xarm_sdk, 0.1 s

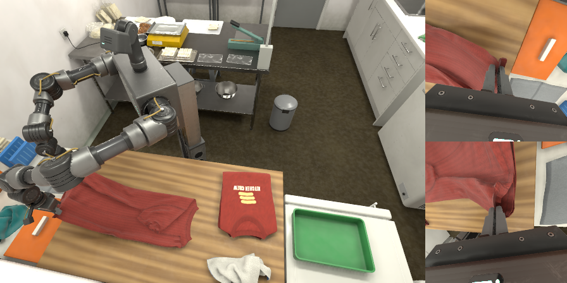R 505 35 181, -22 19 -96, 72 -62 -29, 2. L 646 202 180, 0 0 -100, 76 -65 0, 7. Base. Camera 190 880 1143, -29 -53 -79, -86 51 -3
right.set_servo_cartesian([505.3, 34.7, 180.9, -162.9, 0.1, 49.2])
right.set_gripper_position(19)
left.set_servo_cartesian([645.6, 202.4, 180.2, -179.8, 0.1, 49.3])
left.set_gripper_position(53)
base.move(0.0, 0.0, 0.0)

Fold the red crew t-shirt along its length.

right.set_servo_cartesian([504.8, 33.8, 209.2, -159.2, -0.1, 49.2])
right.set_gripper_position(35)
left.set_servo_cartesian([645.0, 202.6, 208.4, -179.7, 0.1, 49.3])
left.set_gripper_position(46)
